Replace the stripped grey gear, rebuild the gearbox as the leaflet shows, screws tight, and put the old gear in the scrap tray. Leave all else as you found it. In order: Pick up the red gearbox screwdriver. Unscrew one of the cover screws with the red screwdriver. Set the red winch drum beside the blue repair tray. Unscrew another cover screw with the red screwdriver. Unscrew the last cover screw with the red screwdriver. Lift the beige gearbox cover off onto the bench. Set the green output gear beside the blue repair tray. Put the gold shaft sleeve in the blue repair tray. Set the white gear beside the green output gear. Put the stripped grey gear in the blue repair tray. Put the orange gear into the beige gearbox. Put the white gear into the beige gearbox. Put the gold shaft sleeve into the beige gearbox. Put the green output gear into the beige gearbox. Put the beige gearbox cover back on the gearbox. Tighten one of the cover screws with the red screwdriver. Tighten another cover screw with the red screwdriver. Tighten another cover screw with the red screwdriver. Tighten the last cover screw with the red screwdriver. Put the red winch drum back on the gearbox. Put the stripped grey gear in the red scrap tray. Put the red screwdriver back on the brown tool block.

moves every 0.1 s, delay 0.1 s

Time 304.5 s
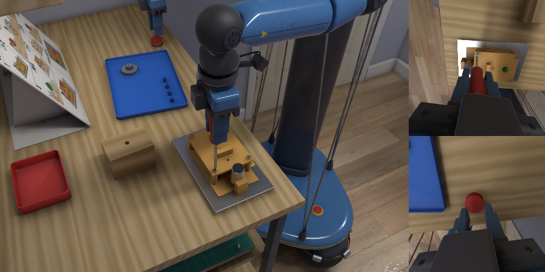C546 R461671537500600500455500590030e530609496 L506639386500600500457500590027e574583428

L500500501500444501500
L500500500500444501500
L500500500500444500500
L500500500500443500500
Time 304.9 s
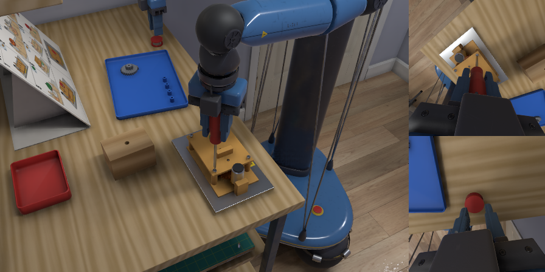C546 R461671537500600500455500590030e530609496 L506639386500600500403500525027e574583428

L499500500500443500500
L499502500500444500500
L500503500500448500500
L501503500500471500500
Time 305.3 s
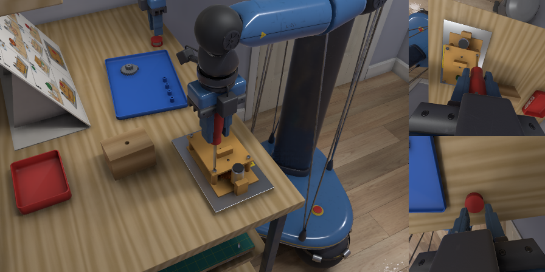C546 R461671537500600500455500590030e530609496 L506639386500600500419500441027e574582428

L501503500500497500500
L500502501500512500500
L500502501500520500500
L500502501500534500500
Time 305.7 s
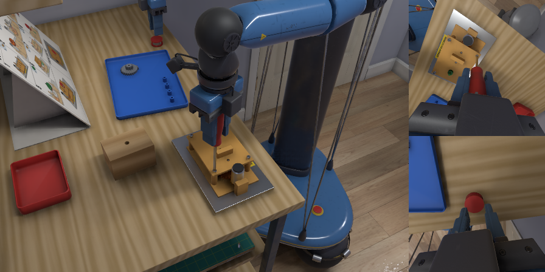C546 R461671537500600500455500590030e530609496 L506640386500600500430500428027e574582428

L501502500501548500500
L501502500501554500500
L501502501500556500500
L501502501500556500500
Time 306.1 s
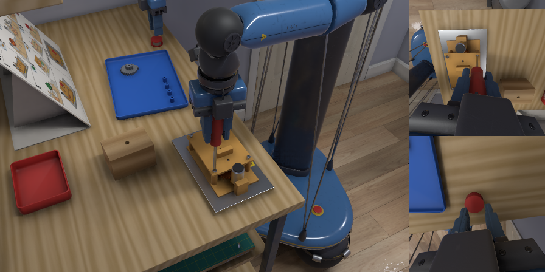C546 R461671537500600500455500590030e530609496 L506640386500600500401500485027e574583428

L500502500500556500500
L500502500501556499500
L500502500500556499500
L501502500500556500500
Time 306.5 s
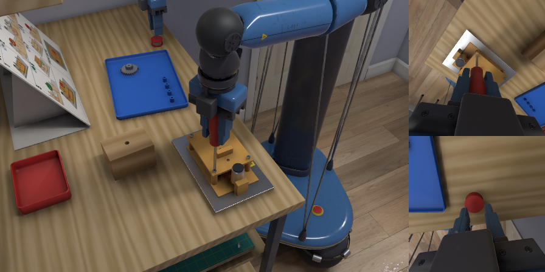C546 R461671537500600500455500590030e530609496 L506640386500600500423500564027e574583428

L501502500500555500500
L501502500500556500500
L501502500500556500500
L500502500500555500500
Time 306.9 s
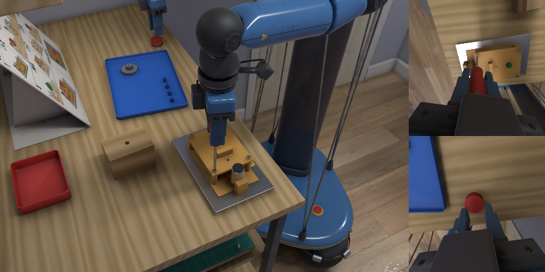C546 R461671537500600500455500590030e530609496 L506640386500600500498500600027e574583428

L500502500500556499500
L500502500500556499500
L500502500500556500500
L501502500500556500500
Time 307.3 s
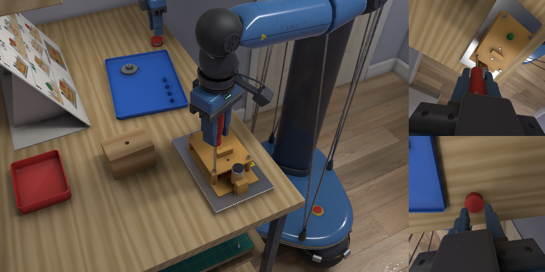C546 R461671537500600500455500590030e530609496 L506640386500600500573500568027e574582428

L501502500500556500500
L500502500500556500500
L500502500500555500500
L500502500500556500500
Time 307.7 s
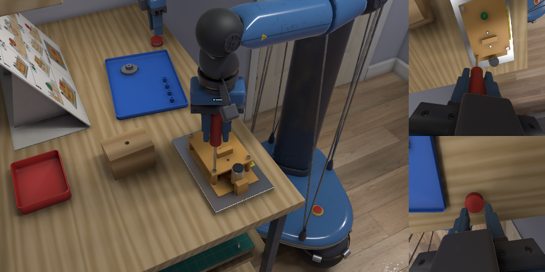C546 R461671537500600500455500590030e530609496 L506640386500600500599500490027e574583428

L500502500500552500500
L500502500500532500500
L500502500500511500500
hold
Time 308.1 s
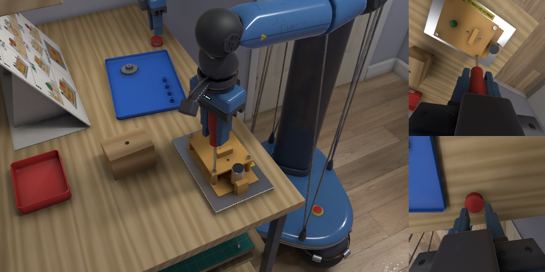C546 R461671537500600500455500590030e530609496 L506640386500600500571500429027e574582428

hold
L500498500500498500500
L500495500500491500500
L500495500500472500500
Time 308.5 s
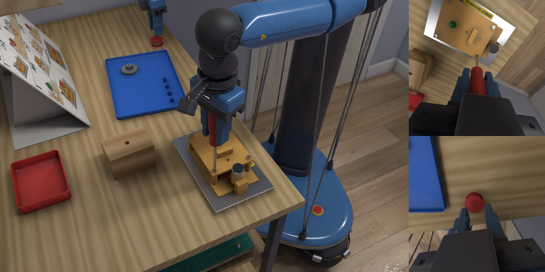C546 R461671537500600500455500590030e530609496 L506640386500600500570500429027e574583428

L501497500500453500500
L501498500500446500500
L501499500500444500500
L500500500500444500500
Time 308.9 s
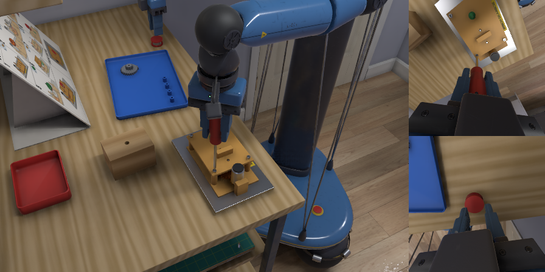C546 R461671537500600500455500590030e530609496 L506639386500600500599500483027e574583428

L500500500500443500500
L500499500500443500500
L500499500500444500500
L501500501500444500500
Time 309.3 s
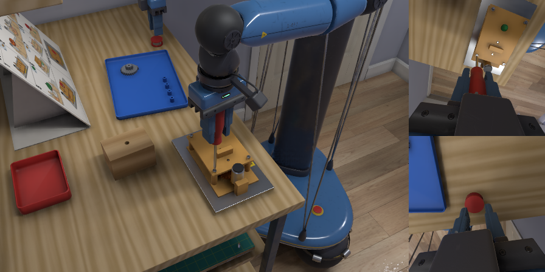C546 R461671537500600500455500590030e530609496 L506639386500600500576500565027e574583428

L501500501500444500500
L500499501500444500500
L500499500500443500500
L500500500500443500500
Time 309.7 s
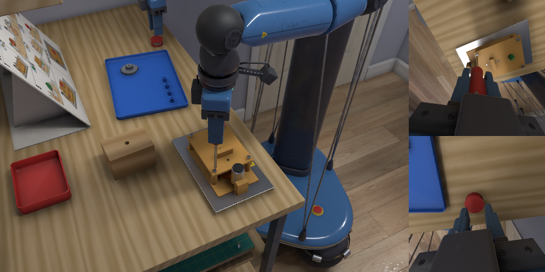C546 R461671537500600500455500590030e530609496 L506639386500600500499500600027e574583428

L500500500500444500500
L500499501500444500500
L500499501500443500500
L500500500500443500500
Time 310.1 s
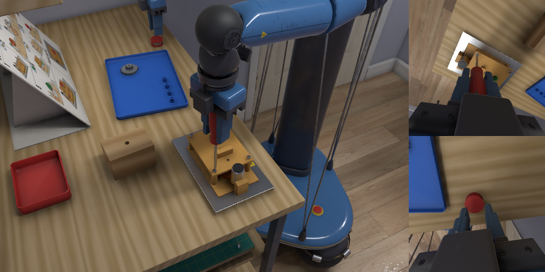C546 R461671537500600500455500590030e530609496 L506639386500600500423500563027e574583428

L500500500500444500500
L499500500500444501500
L499500500500443501500
L500502500500443500500
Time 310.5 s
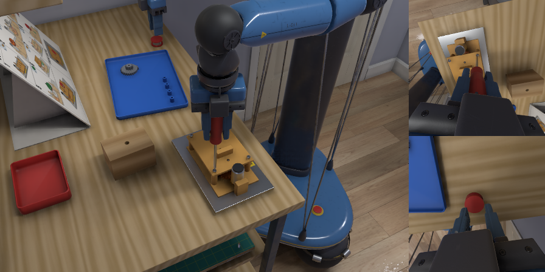C546 R461671537500600500455500590030e530609496 L506639386500600500402500481027e574583428

L501503500500448500500
L500503500500472500500
L500503500500497500500
L500503501500511500500
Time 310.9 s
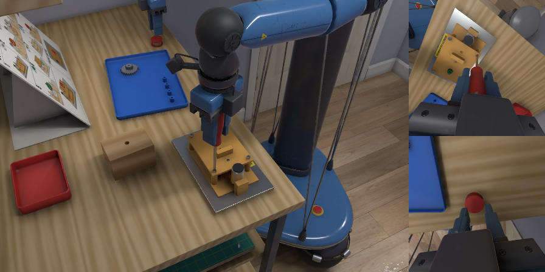C546 R461671537500600500455500590030e530609496 L506640386500600500436500423027e574583428

L500503501500519500500
L500503501500534500500
L500502500501549500500
L501502500501555500500
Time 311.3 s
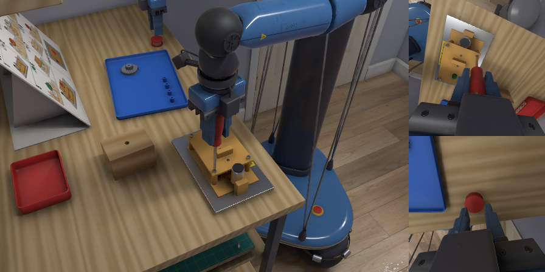C546 R461671537500600500455500590030e530609496 L506640386500600499415500447027e574583428

L501502501500555500500
L501502501500555500500
L500502500500556500500
L500502500501556500500
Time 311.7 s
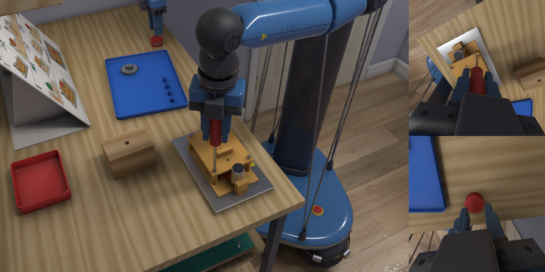C546 R461671537500600500455500590030e530609496 L506640386500600499404500527027e574583428

L500502500500556500500
L501502500500556500500
L501502500500556500500
L500502500500556500500
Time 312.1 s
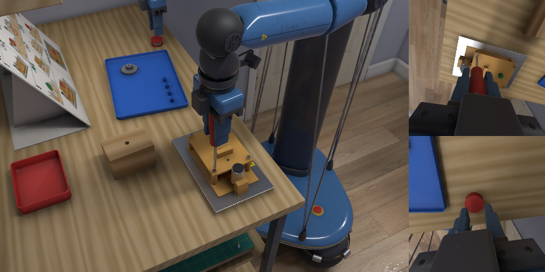C546 R461671537500600500455500590030e530609496 L506640386500600500457500590027e574583428

L500502500500556500500
L500502500500556500500
L500502500500556500500
L500502500500555500500
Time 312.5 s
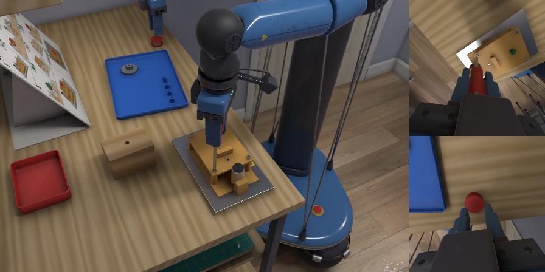C546 R461671537500600500455500590030e530609496 L506640386500600500539500592027e574583428

L500502500500555500500
L500502500500556500500
L500502500500556500500
L500502500500556500500
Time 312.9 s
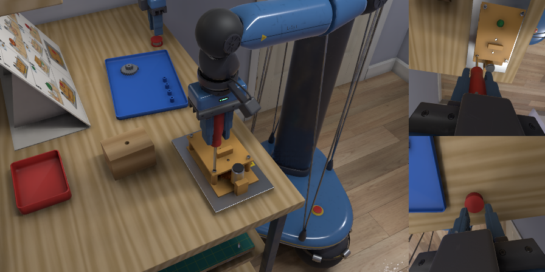C546 R461671537500600500455500590030e530609496 L506640386500600500595500532027e574582428

L500502500500556500500
L500502500500556500500
L500502500500552500500
L500502500500532500500
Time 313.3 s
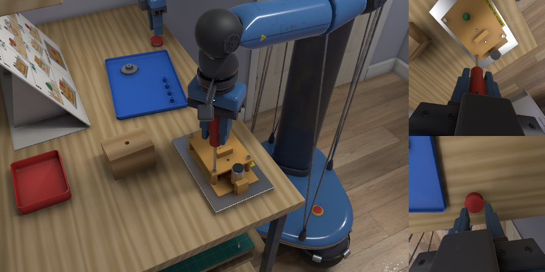C546 R461671537500600500455500590030e530609496 L506640386500600500587500450027e574582428

L500502500500511500500
hold
hold
L501498500500498500500
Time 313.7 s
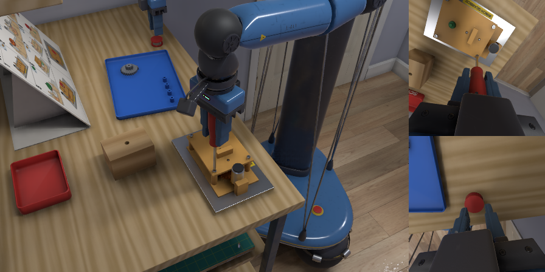C546 R461671537500600500455500590030e530609496 L506640386500600500569500428027e574582428

L501495500500491500500
L500495500500472500500
L500497500500453500500
L500498500500446500500
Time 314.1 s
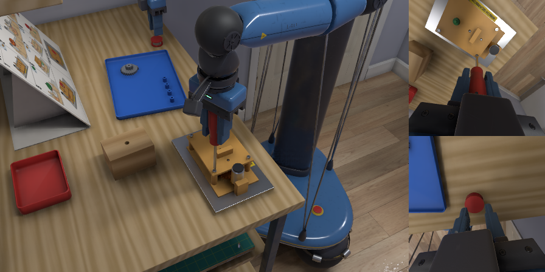C546 R461671537500600500455500590030e530609496 L506639386500600500583500444027e574583428

L501499500500444500500
L501500500500444500500
L500500500500444500500
L500499500500443500500
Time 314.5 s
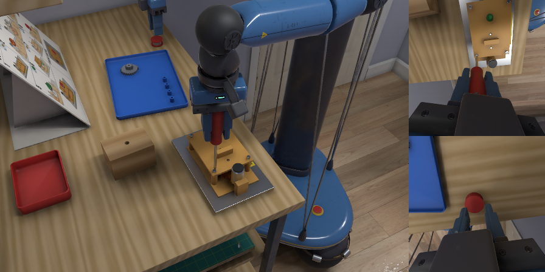C546 R461671537500600500455500590030e530609496 L506639386500600500597500526027e574583428

L500499501500443500500
L501500501500444500500
L501500501500444500500
L500499500500443500500
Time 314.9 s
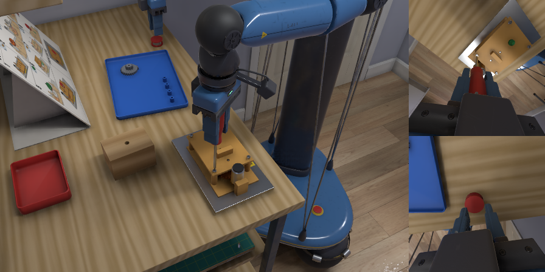C546 R461671537500600500455500590030e530609496 L506639386500600500542500591027e574583428

L500499500500443500500
L500500501500444500500
L500500501500444500500
L500500500500444500500
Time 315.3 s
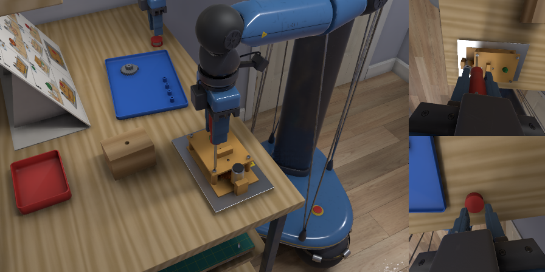C546 R461671537500600500455500590030e530609496 L506639386500600500457500590027e574583428

L500499500500443500500
L500499500500443500500
L500500500500444501500
L500500500500444501500
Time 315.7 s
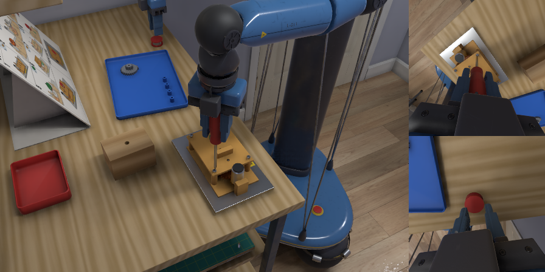C546 R461671537500600500455500590030e530609496 L506639386501600500403500525027e574583428

L500500500500443500500
L499502500500443500500
L499504500500448500500
L500503500500472500500
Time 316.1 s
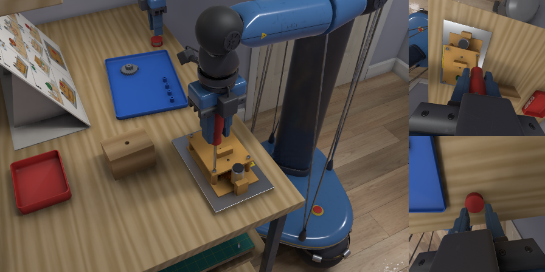C546 R461671537500600500455500590030e530609496 L506639386500600500419500441027e574583428

L500503501500497500500
L500503501500511501500
L500502501500519501500
L500502500501534500500
